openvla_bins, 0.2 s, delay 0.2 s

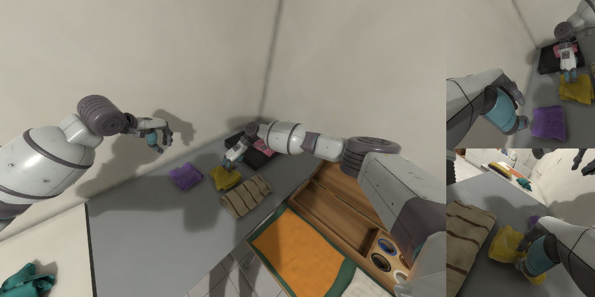R 50 116 860, -9 77 64, -89 21 -39, 4, tips 22 50 152, 31 75 154, 6 74 154. L -247 -11 619, 3 68 73, -35 70 -63, 24, tips 21 -36 153, 30 -81 155, 6 -81 154. Base. Head -10 42. Camera 1514, 0 -74 -67

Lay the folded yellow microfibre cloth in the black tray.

127 113 115 129 133 130 0 128 128 128 128 128 128 128 128 128 128 128 128 128 128 128 52 128 128 128 128 128 128 128 128 128 128 128 128 128 128
